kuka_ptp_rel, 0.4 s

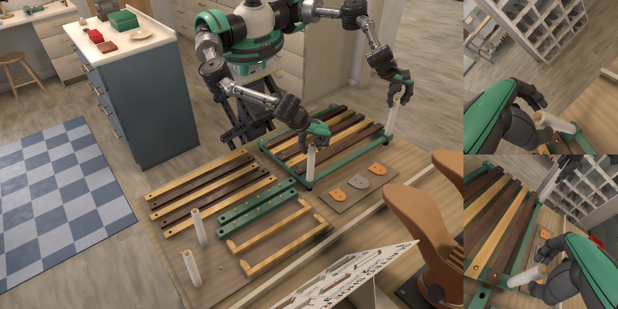R joints 89 30 -71 41 110 -84 -74, 637 -211 190, -1 0 -100, 13 99 0, 32, tips 15 24 124, 24 70 125, 7 70 125, -10 40 66, -21 40 59. L joints 102 17 -102 57 66 -101 115, 641 190 191, 0 1 -100, -22 -97 -1, 32, tips 15 -24 124, 24 -70 126, 7 -71 126, -10 -40 66, -21 -39 60. Torso joints 246. Base. Camera 1184 -773 839, -68 35 -65, 53 84 -11

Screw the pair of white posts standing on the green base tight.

R: PTP_REL {A1 0.85, A2 -3.00, A3 0.23, A4 -5.87, A5 0.10, A6 -3.09, A7 -5.06}
R: GRIP(31.2)
L: PTP_REL {A1 -0.57, A2 -1.75, A3 0.35, A4 -3.07, A5 0.09, A6 -1.11, A7 1.57}
L: GRIP(32.1)
